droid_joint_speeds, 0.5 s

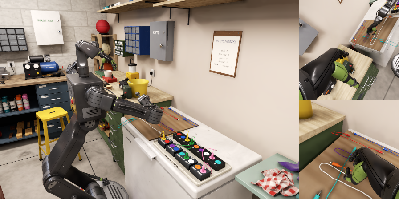R joints 69 29 -86 107 38 -59 87, 481 34 45, -6 39 -92, 99 14 -1, 11, tips 18 28 106, 18 66 108, 6 43 74, -10 40 66, -22 40 59. L joints 97 94 -47 111 114 -99 -2, 301 400 367, -1 0 -100, -87 49 1, 96, tips 15 12 123, 21 -106 124, 4 -106 125, -13 -107 122, -28 -104 102. Torso joints 428. Base. Camera -200 -1198 686, 46 82 -34, 87 -49 0

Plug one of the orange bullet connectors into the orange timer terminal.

[-0.08, -0.11, -0.02, -0.10, -0.10, 0.02, 0.04, 0.88, 0.000, 0.000, 0.000, 0.000, 0.000, 0.000, 0.000, 0.000, 0.000, 0.000, 0.000, 0.000, 0.000, 0.000, 0.000, 0.00, 0.00, 0.00, 0.00, 0.00, 0.00, 0.00, 0.00, 0.000, 0.000, 0.000, 0.000, 0.000, 0.000, 0.000, 0.000, 0.000, 0.000, 0.000, 0.000, 0.000, 0.000, 0.000, 0.000, 0.000, 0.000, 0.000]
